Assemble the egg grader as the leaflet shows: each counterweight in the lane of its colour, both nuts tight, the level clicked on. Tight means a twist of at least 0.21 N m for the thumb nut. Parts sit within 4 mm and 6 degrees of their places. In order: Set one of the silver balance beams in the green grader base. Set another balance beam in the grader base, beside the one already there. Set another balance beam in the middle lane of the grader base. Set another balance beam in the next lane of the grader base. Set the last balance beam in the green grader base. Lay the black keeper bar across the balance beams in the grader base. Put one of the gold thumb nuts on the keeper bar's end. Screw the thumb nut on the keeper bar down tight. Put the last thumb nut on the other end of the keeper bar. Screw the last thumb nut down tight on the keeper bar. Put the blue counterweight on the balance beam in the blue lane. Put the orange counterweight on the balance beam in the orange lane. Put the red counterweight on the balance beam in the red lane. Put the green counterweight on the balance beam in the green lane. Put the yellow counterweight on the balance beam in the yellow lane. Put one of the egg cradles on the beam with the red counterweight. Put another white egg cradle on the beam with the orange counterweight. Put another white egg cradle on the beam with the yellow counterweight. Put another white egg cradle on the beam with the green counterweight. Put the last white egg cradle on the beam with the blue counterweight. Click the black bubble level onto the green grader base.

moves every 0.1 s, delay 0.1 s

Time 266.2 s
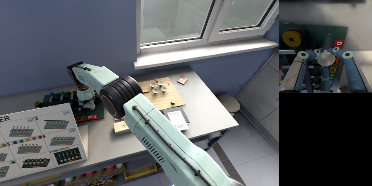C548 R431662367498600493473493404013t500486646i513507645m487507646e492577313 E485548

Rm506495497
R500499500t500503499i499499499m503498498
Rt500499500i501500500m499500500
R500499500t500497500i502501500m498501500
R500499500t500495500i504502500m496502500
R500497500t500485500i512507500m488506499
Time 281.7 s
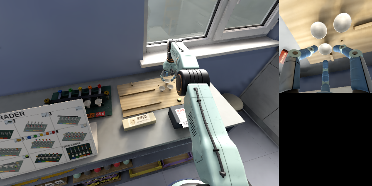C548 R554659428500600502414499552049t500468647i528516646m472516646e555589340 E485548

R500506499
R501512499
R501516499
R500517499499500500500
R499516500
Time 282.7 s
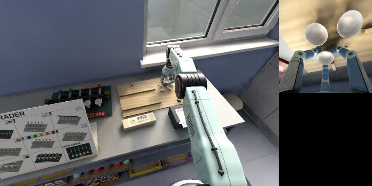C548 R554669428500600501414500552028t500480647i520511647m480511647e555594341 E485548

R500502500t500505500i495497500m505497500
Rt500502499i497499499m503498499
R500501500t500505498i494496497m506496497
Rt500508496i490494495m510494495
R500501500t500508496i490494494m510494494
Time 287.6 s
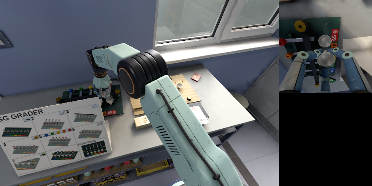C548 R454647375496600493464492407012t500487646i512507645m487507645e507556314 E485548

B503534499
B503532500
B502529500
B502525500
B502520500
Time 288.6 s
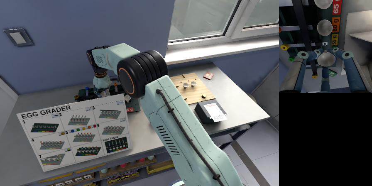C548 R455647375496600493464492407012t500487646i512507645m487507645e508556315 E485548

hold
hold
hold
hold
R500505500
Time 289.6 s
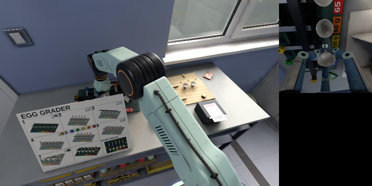C548 R454653374496600493464492407012t500487646i512507645m487507645e506559315 E485548

R499506500
hold
hold
R500500500i494496497m509494495
R501503500
R501505500
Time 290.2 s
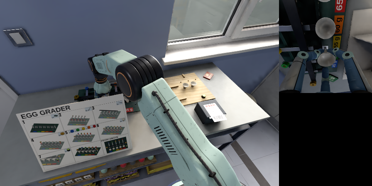C548 R453656374496600493465492407012t500487646i512507645m487507645e505560316 E485548

R501506500
R501505500
R501505500
R501506500
R501506500
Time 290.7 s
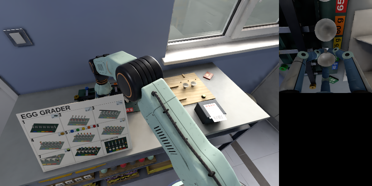C548 R454659374496600493465492407012t500487645i513507645m487507645e505561317 E485548

R500506500
R500506500
R500505500
hold
hold
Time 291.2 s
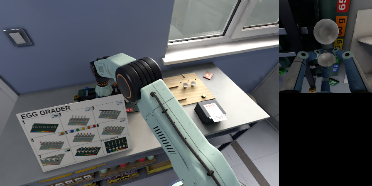C548 R454662374496600493465492407012t500487645i513507645m487508645e505563317 E485548

hold
Rt500504499i497498499m504496498
R500499500t500499500i499500500m501500500
Rt500498500i502501500m498501500
R500499500t500496500i504502500m496502500
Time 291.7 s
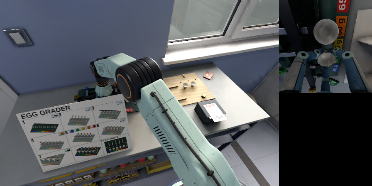C548 R454662374496600493465492407014t500486646i513508646m486508646e505563317 E485548

R500499500t500488500i510505500m490505500
R500497500t500479500i514508500m485508500
R500491500t500485501i511507501m489506501
R500483500
R503472501t500499501
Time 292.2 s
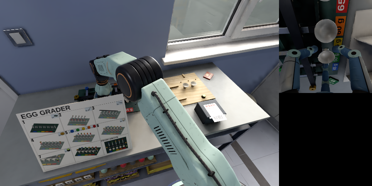C548 R454659374496600493465492407047t500467646i526515646m473515646e505562317 E485548

R510466503500501500500
R529475509500504499500i501500500
R547488515500506499500
R558496518500507499500
R559499518500507499500
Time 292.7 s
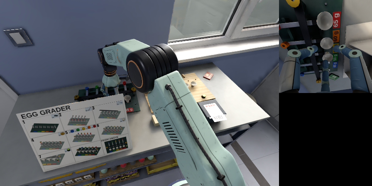C548 R469647379496600494459493409049t500467647i528516647m472516647e513552316 E485548

R559500518500507499500
R560500518501507499500
R560500518501507498500
R560500518501507498500
R560500518501507499500
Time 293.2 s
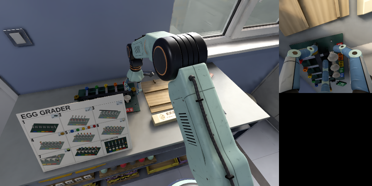C548 R501647389497600495447494416049t500467647i528516647m472516647e529546319 E485548

R560499518501507499500
R559500518501507498500
R560500519500507498500
R559500518500507499500
R559500518501507499500
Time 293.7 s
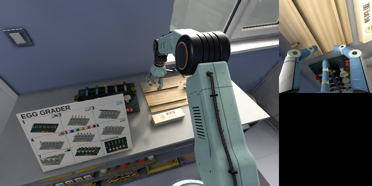C548 R534647400498600496436496423049t500467647i528516647m472516647e544547323 E485548

R559500518502507499500
R559501518501507499500
R559500518501507499500
R560500518501508499500
R559500518501507499500
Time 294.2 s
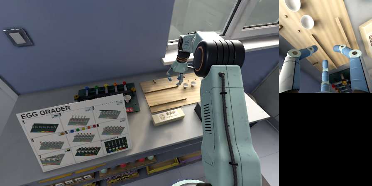C548 R566647410498600498426498433049t500467647i528516647m472516647e559554329 E485548

R559501518501507498500
R557504517501507499500
R554508516501507499500
R539518512501505499500
R523527507
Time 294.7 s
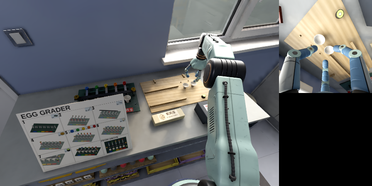C548 R596649419500600499418499443049t500467647i528516647m472516647e575574335 E485548

R510527504
R503520502
R500511501
hold
hold
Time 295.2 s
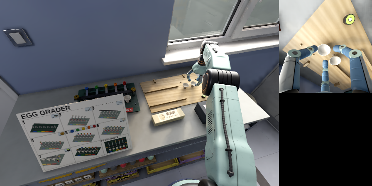C548 R601660420500600500418500443049t500467647i528516647m472516647e579586337 E485548

hold
R500506502501501500500
R501512503
R501516502
R500517501
R500516500
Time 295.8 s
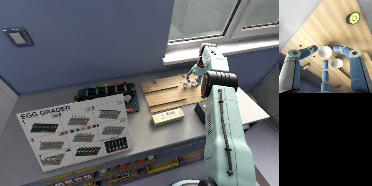C548 R601664421500600501417500444049t500467647i528516647m472516647e579590337 E485548

R500513500t500507500i495497500m506497500
R500508501t500513500i489494500m511494500
Rt500513500m511494500
R500501500t500513500i489494500m511494500
Rt500503499i497498499m504498499
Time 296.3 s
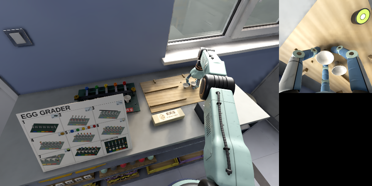C548 R601670421500600501417500444030t500478647i520512647m480511647e579594338 E485548

R500501500t500506497i492495496m508495496
Rt500502499i498499499m502499499
R500502500t500505499i495497498m505497498
Rt500508498i493496497m508495497
R500501500t500508497i492495496m509494495
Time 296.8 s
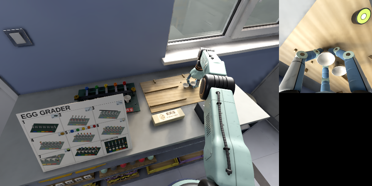C548 R601670421500600501417500444016t500485646i514508645m487508646e579594338 E485548

R500501500
hold
Ri492495497m509495496
Rt500508496i491495496m509494495
hold
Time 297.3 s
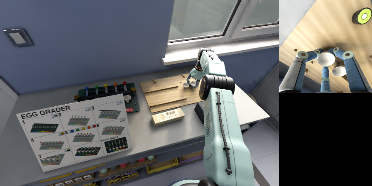C548 R601670421500600501417500444013t500486646i513508645m488507645e579594338 E485548

hold
R500492500
R500482500
R500468500
R498460499
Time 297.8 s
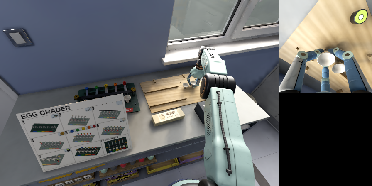C548 R601667421500600501417500444013t500486646i513508645m488507646e579592338 E485548

R485456495500498500500
R468460490499496500500
R452474486499495500500
R442491483499494500500
R438499481499493501500
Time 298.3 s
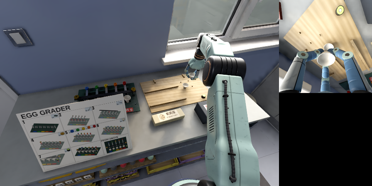C548 R588647418500600501420500440013t500486646i513508645m488507646e572568334 E485548

R438500481499493501500
R438500481499493501500
R438500482498494501500
R438500482498493501500
R438499482499493501500
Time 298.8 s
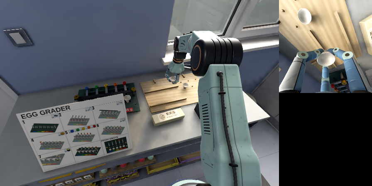C548 R555647407499600499428499431013t500486646i512508645m488507646e555552328 E485548

R439499481499494501500
R438500481499494501500
R438500482499493501500
R439500482499493501500
R439500481499493501500
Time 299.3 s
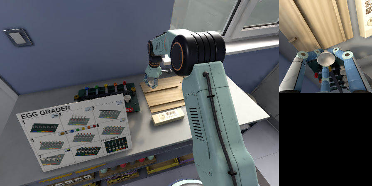C548 R521647397499600497437497422013t500486646i512508645m488507646e539547322 E485548

R439500481499493501500
R439500482499494501500
R439501482499494501500
R439501482499493501500
R438500481499493502500
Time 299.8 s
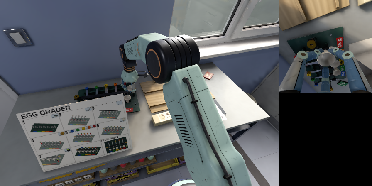C548 R487647386499600496448496415013t500486646i512508645m488507646e523548318 E485548

R439500482499494502500
R438500481499493501500i492494495
R439501482500493501500
R442502483500494502500
R453510486499495502500
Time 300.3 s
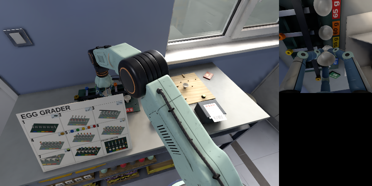C548 R454647376498600494459494409013t500486646i512508645m488507646e506557315 E485548

R466519489499496501500
R482521495
R494518499
R500510500
hold
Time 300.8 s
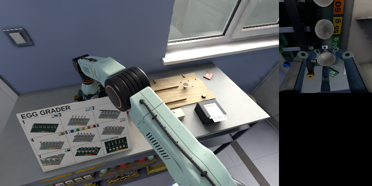C548 R438655371497600493465493407013t500486646i513507645m488507645e497569314 E485548

R500500500
hold
R500501500
R500503500
R500505500
R500506501
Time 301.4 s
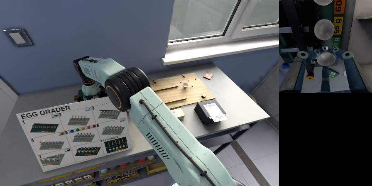C548 R438657371497600493464492407013t500486646i513507645m488507645e497570314 E485548

R500506501
R500505501
R500505500
R500505500
R500506500
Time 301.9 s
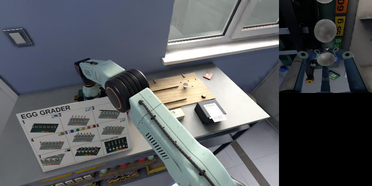C548 R438660371497600493464492407013t500486646i513507645m488507645e497572315 E485548

R499506500
R499504500
hold
hold
Rt500505498i495496498m506496497
R500500500t500502499i498499499m502499499
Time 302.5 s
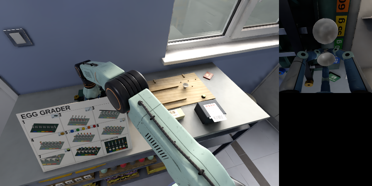C548 R438662371497600493464493407013t500486646i513508645m488507645e496573315 E485548

R500499500t500499500i501501500m499501500
Rt500496500i503502500m497501500
R500499500t500494500i505502500m495502500
R500497500t500482500i515508500m485508500
R500491500t500483501i512507501m487507501
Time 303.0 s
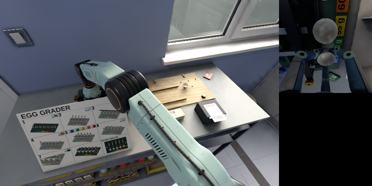C548 R438662371497600493464493407019t500483646i515509646m485509646e497572315 E485548

R501482500t500489501i509505501
R504472501500501500500t500497500
R510466503500502500500
R529475509500505499500t500501500
R548488515500508499500
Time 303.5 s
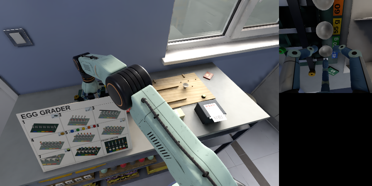C548 R440650372496600494463493407048t500467646i527516647m472516647e499566314 E485548

R558496518500509499500
R560499518500510499500
R559500518501510498500
R560499518501510498500
R560499518500510499500
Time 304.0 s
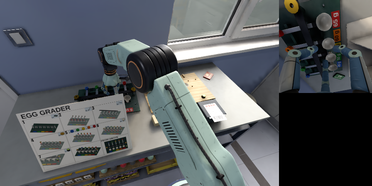C548 R469647381497600495448494415048t500468647i527516647m472516647e515552317 E485548

R560500518500510499500
R560500519501510498500
R559500518501510498500
R560500518501510499500
R559500518501510499500
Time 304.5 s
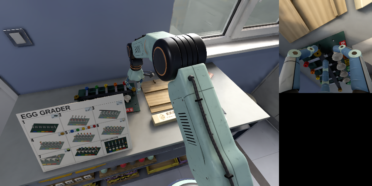C548 R502647391498600496432496426048t500468647i527516647m472516647e530547320 E485548

R559500518500510499500
R560500518500510499500
R560500519501510499500
R560500518501510498500
R560500518501510498500
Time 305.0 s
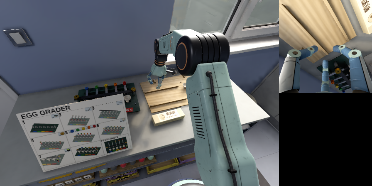C548 R535647401498600498420497440048t500468647i527516647m472516647e546549325 E485548

R559501518501510499500
R559500519501510499500
R559501518501511499500
R559503518501510499500
R554507516501509499500
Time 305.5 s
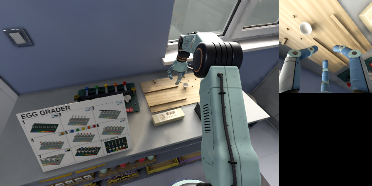C548 R567647412499600499410499457048t500468647i527516647m472516647e561557330 E485548

R541517512501507499500
R524527508501504499500
R510527504
R503520501501501500500
R500510500
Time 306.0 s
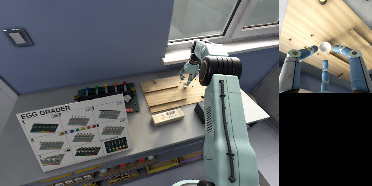C548 R586657417500600500406500467048t500468647i527516647m472516647e571572335 E485548

R500503500500500500500
R500500500
hold
R500501500
R500506500
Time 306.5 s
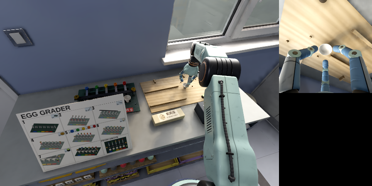C548 R586659417500600500405500467048t500468647i527516647m472516647e571573335 E485548

R500512499
R499516499
R499517500
R500515500
R500513500t500506500i495497500m505497500
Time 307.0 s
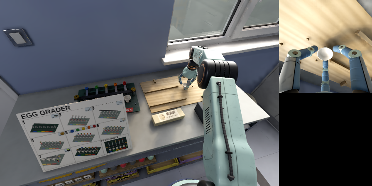C548 R586667417500600500405500467048t500468647i527516647m472516647e571576336 E485548

R500508500t500512500i490494500m511494500
R500503500t500512500i489494500
R500501500t500512500i489494500m511494500
R500501500t500503499i496498499m504498499
R500502500t500506497i492496496m508495496
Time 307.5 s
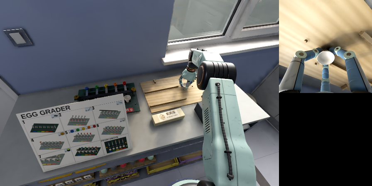C548 R586670417500600500406500467020t500483647i516509647m484509647e571578337 E485548

Rt500502499i498499499m502499499
R500501500t500505499i495497498m505497498
R500501500t500507498i492495497m508496497
Rt500508497i490494495m510494495
R500501500
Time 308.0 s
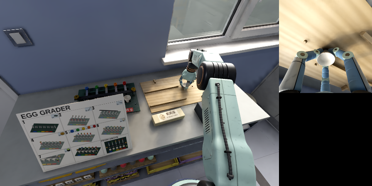C548 R586670417500600500406500467013t500485646i513508645m487507645e571578337 E485548

hold
R500501500
Rm509496496
hold
hold
R500492500
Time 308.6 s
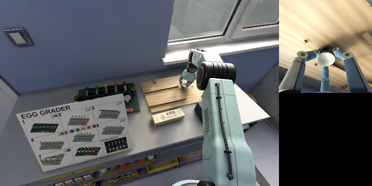C548 R586671417500600500406500467013t500486646i512508645m488507645e571578337 E485548

R500481500
R500468500
R497459499
R484457495500498500500
R468461490499495500500
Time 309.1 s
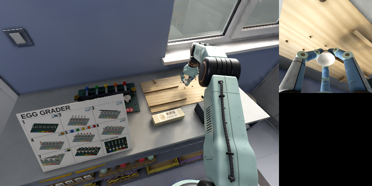C548 R585658417500600500405500467013t500486646i512508645m488507645e571571335 E485548

R452475486499492500500
R442491484499491501500
R438499482499491501500
R438500482499491501500
R438500482499490501500
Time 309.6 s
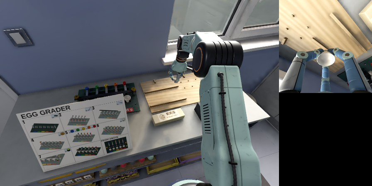C548 R560647409499600500411499455013t500486646i512508645m488507645e557554329 E485548

R438500482500490501500
R437500482500490501500
R438499482499491502500
R438500482499491502500
R437500482499490501500
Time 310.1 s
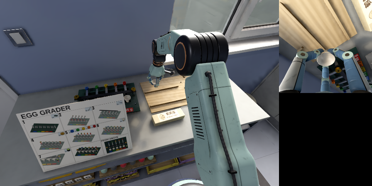C548 R526647399498600499421498439013t500486646i512508645m488507645e542547323 E485548

R437500482499490501500
R438500482500491502500
R438500482500491502500
R439500482500490501500
R438501482499490501500
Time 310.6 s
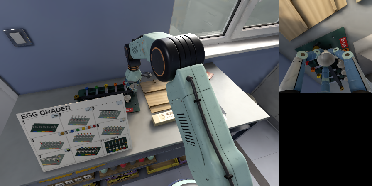C548 R492647389497600498433496426013t500486646i512508645m488507645e526548319 E485548

R437500482499491502500
R437500482500491502500
R438500482500490502500
R438501481500490501500
R439501482500491501500
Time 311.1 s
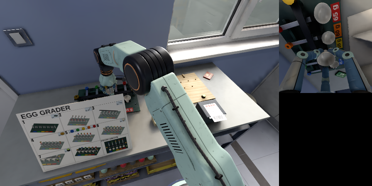C548 R458647379496600496448495415013t500486646i512508645m488507645e509555315 E485548

R438500482500491502500
R442502484500491502500
R453511487500493501500
R466519490500495501500
R482521495499497501500
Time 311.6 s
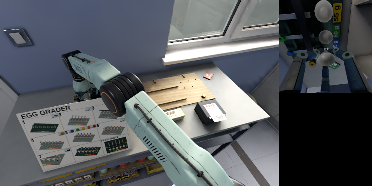C548 R427649369495600496462494408013t500486646i512508645m488507645e492576312 E485548

R494519499
R499512501
hold
R500500500
hold
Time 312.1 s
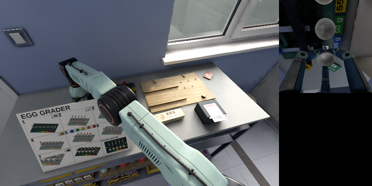C548 R422656368495600495465493407013t500486646i512508645m488507645e489586312 E485548

hold
hold
R501502500
R501505500
R501505500
R501505500
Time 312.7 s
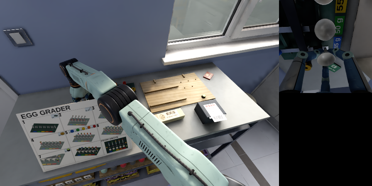C548 R422657368494600495464493407013t500486646i512508645m488507645e489585313 E485548

R502505500
R501506500
R500506500
R499506500
R499505500
